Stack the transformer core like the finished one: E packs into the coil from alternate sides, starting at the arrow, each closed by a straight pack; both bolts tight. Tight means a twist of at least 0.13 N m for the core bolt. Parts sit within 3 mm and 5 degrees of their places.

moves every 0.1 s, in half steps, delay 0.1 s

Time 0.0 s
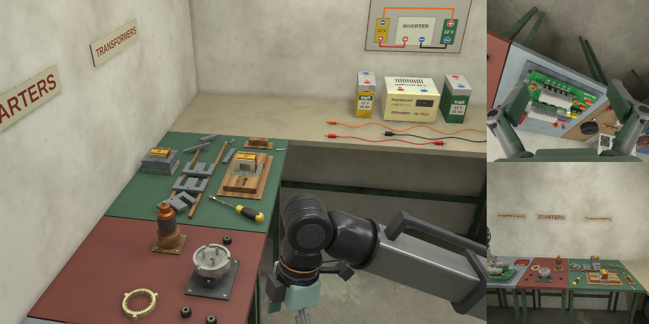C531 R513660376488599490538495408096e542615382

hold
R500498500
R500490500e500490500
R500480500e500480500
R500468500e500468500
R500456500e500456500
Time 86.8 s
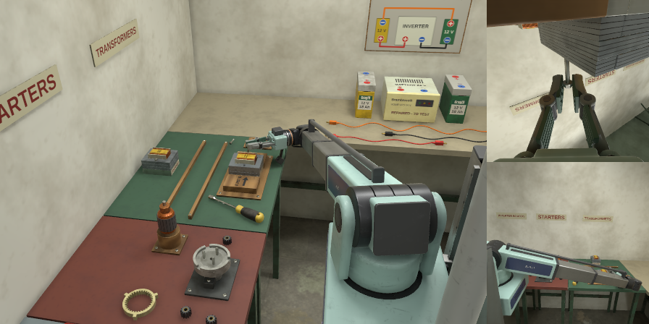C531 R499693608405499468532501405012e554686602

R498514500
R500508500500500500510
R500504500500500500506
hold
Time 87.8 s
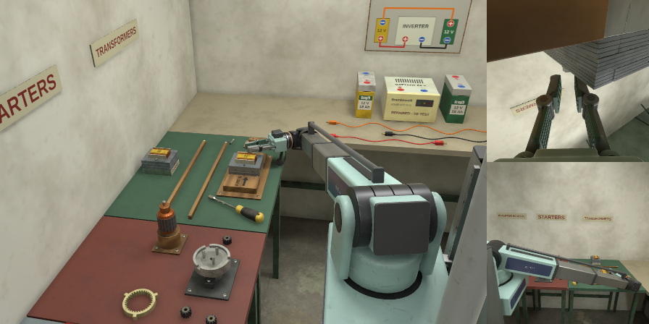C531 R499695608405499468532501405018e554687602

R504478514518502484500
R489490530535502471500
R475498548551500459500
R461508571571498441500
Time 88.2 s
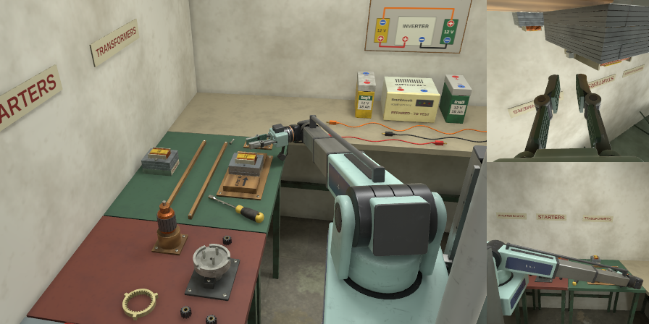C531 R500691610406511469532508406022e554676605

R450516593585494428500
R444522609593486418500
R442526619596480412500
R442528623594472406500
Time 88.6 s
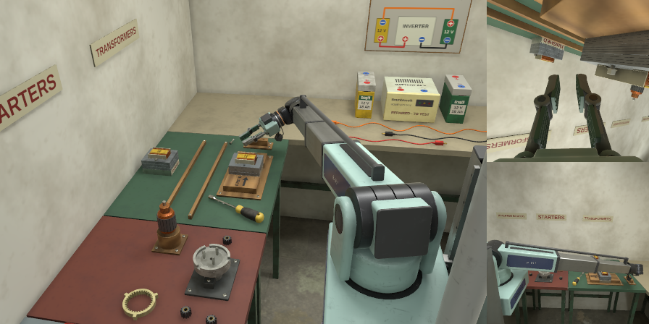C531 R493693621416549478540530413022e543661610

R442530625590468402500
R444534623584462397500
R448536619576460395500
R454538607566460399500
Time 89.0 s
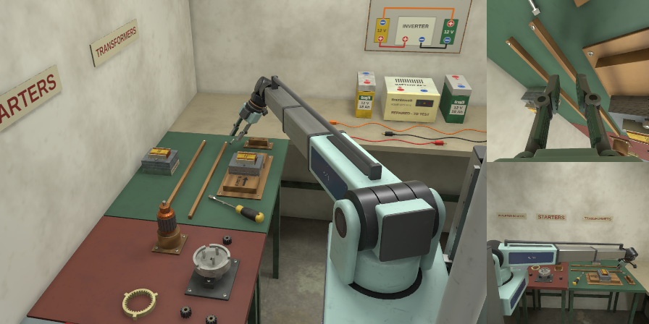C531 R485698640453588501570538440022e517645615

R462538589554464409500
R475534564541472425500
R485530542529480445500
R494520522517488464500
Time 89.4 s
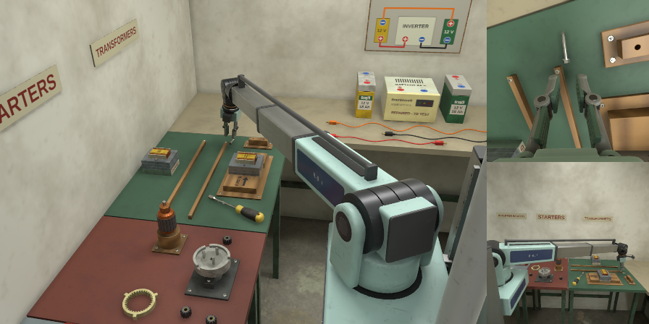C531 R478704656501596527594509466022e485648616

R498512510
hold
hold
hold
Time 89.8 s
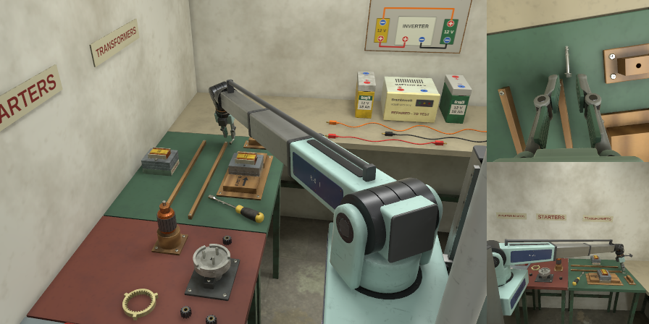C531 R478706658510594533595500470022e481650616

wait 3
R502502498
hold
hold
R502516506500498500500
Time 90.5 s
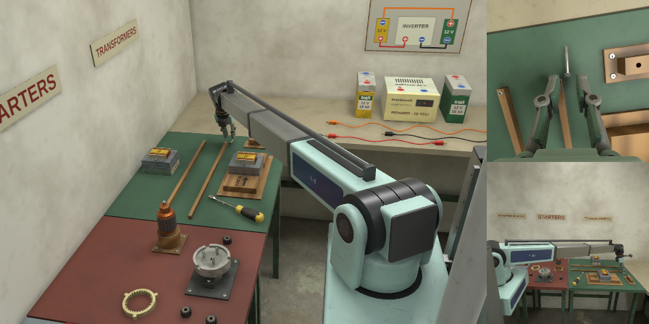C531 R478707657510594533595500470022e481650616

R502530510
R504540514
R504542514500498500500
R504538514
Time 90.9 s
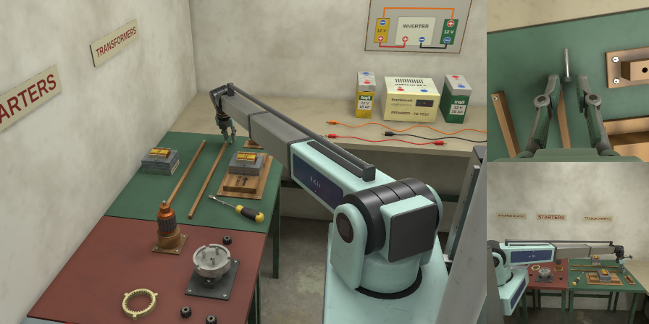C531 R478711659510594533596500471022e481653617

R504532512
R504534512
R506532510498500500478
R506532510
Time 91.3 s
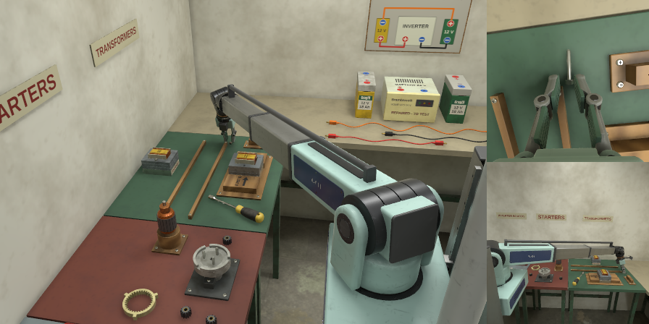C531 R478712659508594533596501472022e481655618

hold
hold
hold
hold
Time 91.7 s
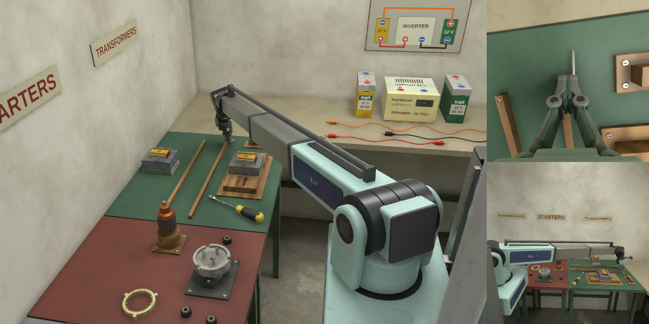C531 R476712660507594533596503472000e481655619

R516526504
R516510506
R516490506
R516476506500502494500
R502456502
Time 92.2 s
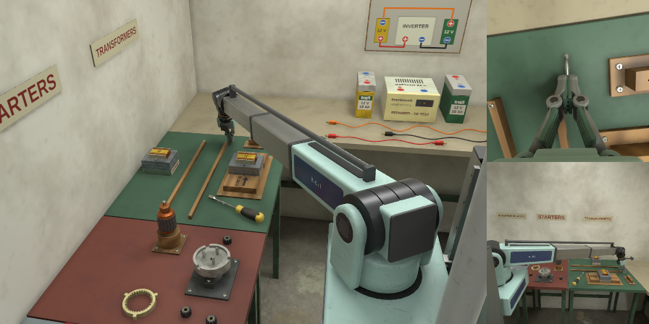C531 R480712661509594532596501471000e483655619

R498460498
hold
hold
hold
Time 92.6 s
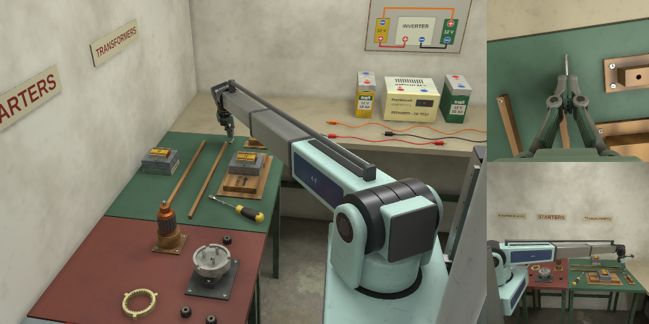C531 R479707661509594533596500471000e482651619

hold
hold
R498492492500500500522
R494486484
R494490482
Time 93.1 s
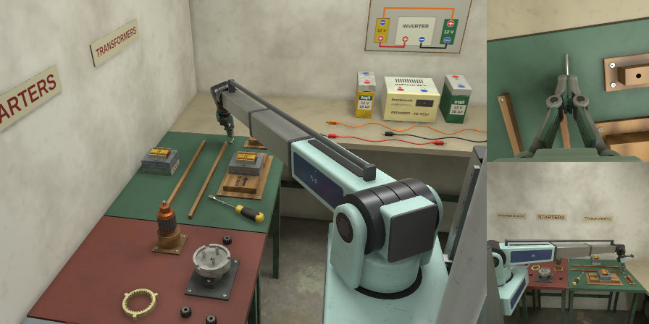C531 R479707660509594533596500471000e482650619

R494502484498500500500
R496510490
hold
hold
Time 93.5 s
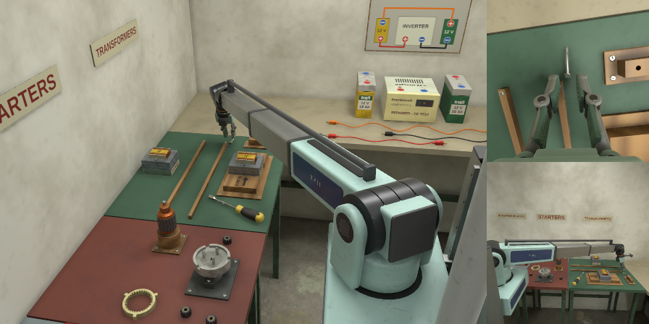C531 R478706658510594532596500471022e481650617

hold
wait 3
R502514506
R504528510
R504540514
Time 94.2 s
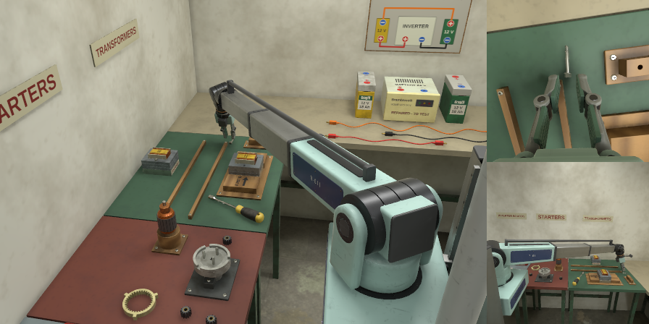C531 R478707658509594532596500471022e481650617

R504542516502500500500
R504538514
R504530512
R502522508
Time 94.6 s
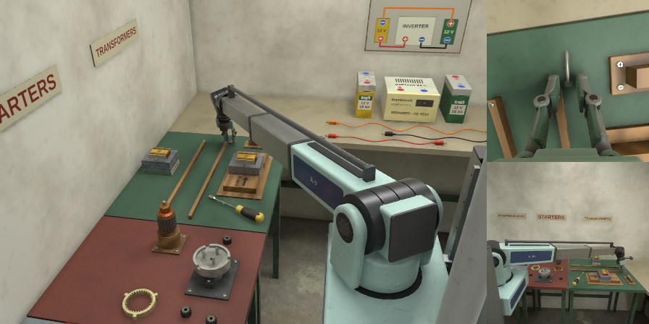C531 R478714661509594533596500471022e482657619

hold
hold
hold
R500500500500500500478
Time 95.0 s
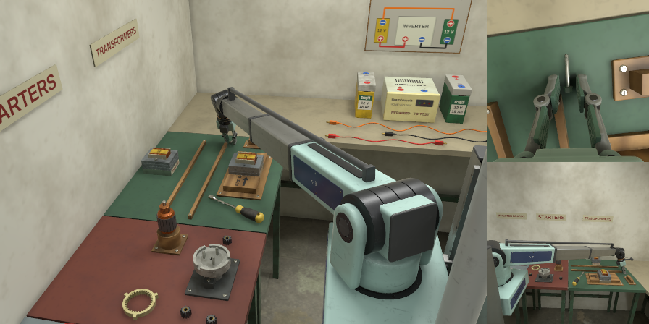C531 R479716661510594533596500471022e482658619

hold
hold
hold
R500490500
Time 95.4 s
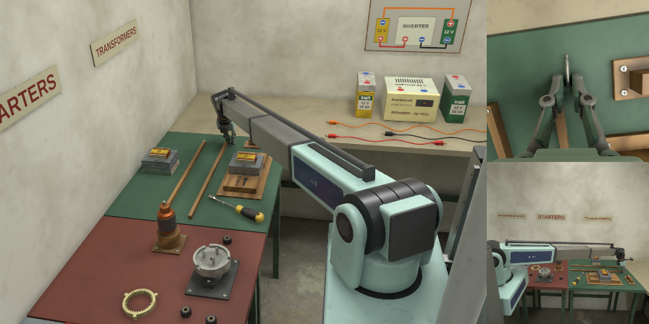C531 R479716661510594533596500471012e482658619

R500470500
R500454500
R500448500
R500456500
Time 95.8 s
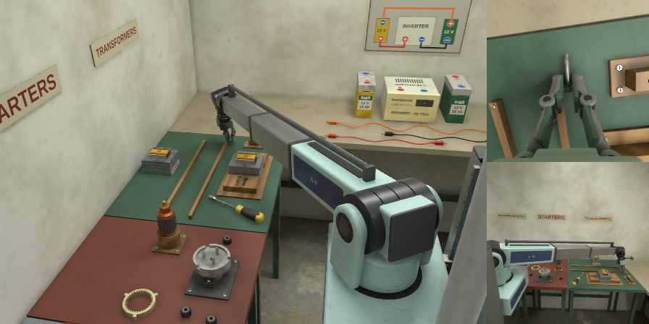C531 R479710661509594533596500471012e482654619

R500472500
hold
R500496500
hold
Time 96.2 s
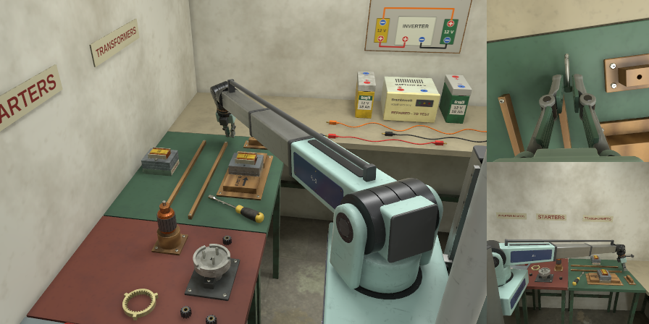C531 R479707661510594533596500471012e482650619

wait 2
R500488496502482492500
R502474490504462484500
R504452478509434470500
R509436462513414458500
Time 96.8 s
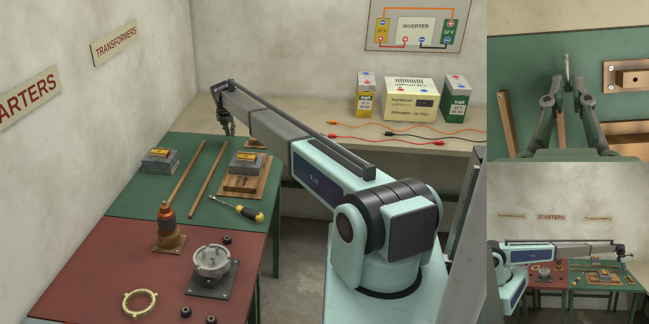C531 R479705660510593535598496481012e482649618

R511424444515396446500
R513420428515388438500
R516420416515384430500
R518424406513384424500
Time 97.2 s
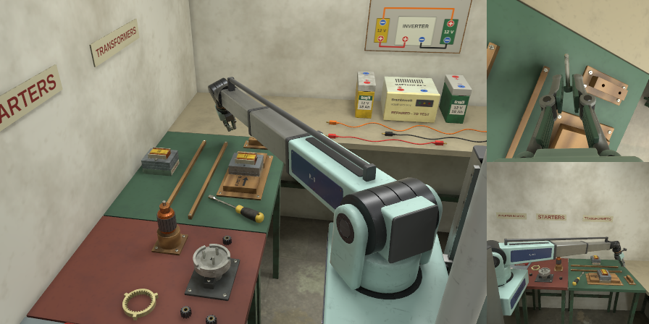C531 R481692651513586550586466538012e483641599

R518428400513386418500
R520432396514390412500
R520436392512394408500
R522440388512398404500
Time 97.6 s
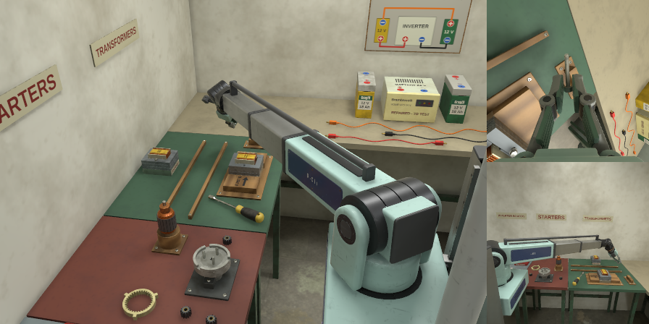C531 R483683637515577562539438568012e485638582

R520446386510402400500
R522452384510406396500
R522462382510412390500
R520470382510416388500
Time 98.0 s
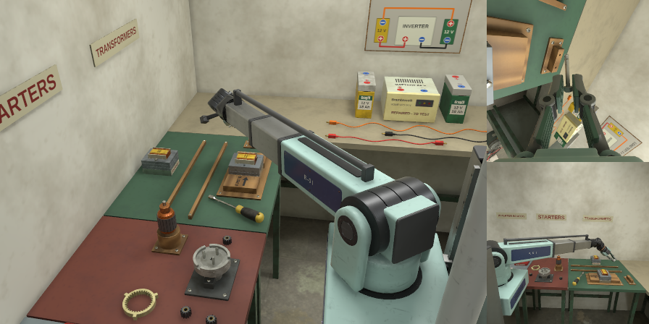C531 R486675620516565574467432566012e488636558

R520482380508422384500
R522496382508428384500
R522522380506438394500
R522548382506452410500
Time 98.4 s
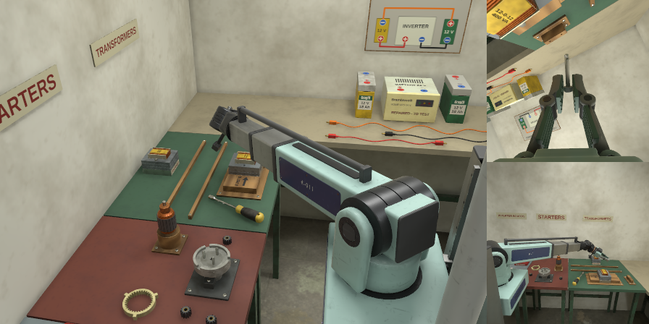C531 R490672600518548586410474534012e492642530

R518578400503468438500
R513594426
R507590454
R502574476
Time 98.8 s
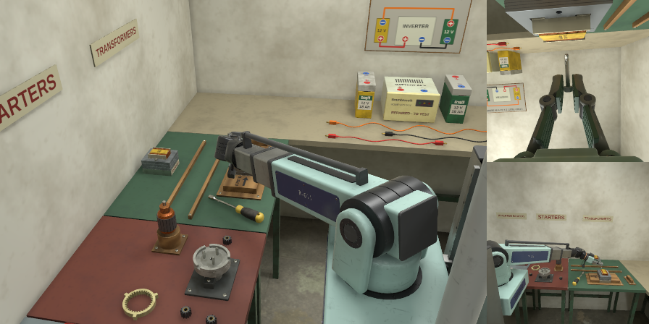C531 R492683587518542589402499521012e495651517

R500548488
hold
hold
hold
